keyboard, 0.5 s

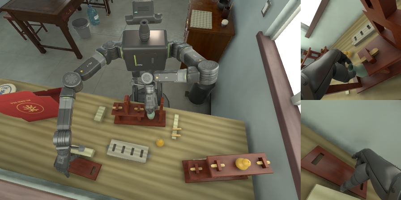R -444 891 96, 0 100 0, -27 0 -96, 67, tips 15 -10 124, 15 101 125, 6 43 74, -9 40 66, -22 39 60. L -2 809 409, 17 99 -1, 7 0 100, 7, tips 15 -32 124, 16 -63 125, 7 -45 63, -10 -41 57, -22 -41 52. Base. Camera 947, -1 86 51, 100 1 0

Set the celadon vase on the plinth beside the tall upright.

R> x1 L> z5 thumb -1 11 2 index -1 -12 2
